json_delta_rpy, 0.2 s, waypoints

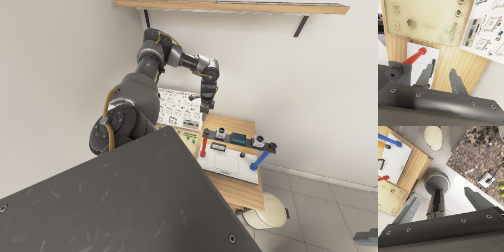R 352 -161 536, 0 0 -100, 0 -100 0, 110. L 467 483 294, 0 0 -100, 75 67 0, 43. Base. Head 58 49. Camera 92 66 833, 35 56 -75, 85 -53 0

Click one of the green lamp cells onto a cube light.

{"right": {"position": {"x": -0.3, "y": 0.5, "z": 0.0}}, "left": {"position": {"x": -22.0, "y": 16.6, "z": -48.5}, "rotation": {"roll": 0.2, "pitch": -0.3, "yaw": 0.2}}, "base": {"forward": -0.1, "left": 0.2, "turn_left": 0.0}, "head": {"pan": -0.1, "tilt": 0.0}}
